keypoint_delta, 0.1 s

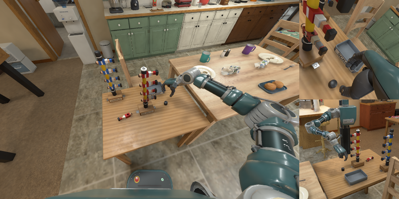R 125 519 477, -5 100 -5, -64 1 76, 49, tips 15 15 124, 24 78 125, 7 79 125, -10 42 64, -22 39 59. Base. Head 0 51. Camera 655, 0 78 62, 100 0 0

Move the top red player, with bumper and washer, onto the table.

R500444501486498486490498501t500500500i499501500m500500500r500499501l500500500 B500500500 E500500
